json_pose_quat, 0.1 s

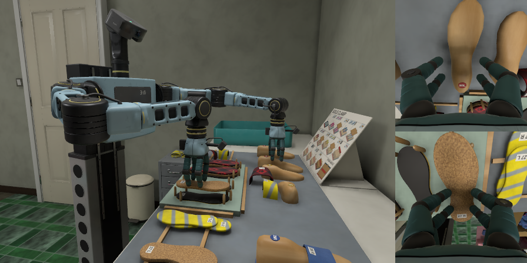R 428 -79 91, 0 0 -100, 21 -98 0, 33, tips 18 -24 131, 19 25 131, -19 24 131, -19 -23 131. L 577 377 75, 0 0 -100, 31 -95 0, 64, tips 19 40 131, 19 -40 131, -19 -40 131, -19 39 131. Base. Camera 774 -707 366, -47 87 -17, 88 48 0
{"right": {"position": [0.428, -0.079, 0.091], "rotation": [0.001, -0.994, -0.106, 0.000], "gripper": 0.033, "thumb": [0.018, -0.024, 0.131], "index": [0.019, 0.025, 0.131], "middle": [-0.019, 0.024, 0.131], "ring": [-0.019, -0.023, 0.131]}, "left": {"position": [0.577, 0.377, 0.075], "rotation": [0.000, 0.988, 0.156, 0.000], "gripper": 0.064, "thumb": [0.019, 0.040, 0.131], "index": [0.019, -0.040, 0.131], "middle": [-0.019, -0.040, 0.131], "ring": [-0.019, 0.039, 0.131]}, "base": [0.000, 0.000, 0.000]}

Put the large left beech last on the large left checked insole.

{"right": {"position": [0.428, -0.078, 0.067], "rotation": [0.001, -0.994, -0.105, 0.001], "gripper": 0.018, "thumb": [0.018, -0.003, 0.123], "index": [0.019, -0.007, 0.117], "middle": [-0.019, -0.007, 0.117], "ring": [-0.019, 0.007, 0.117]}, "left": {"position": [0.577, 0.377, 0.041], "ring": [-0.019, 0.040, 0.131]}, "base": [0.000, 0.000, -0.001]}
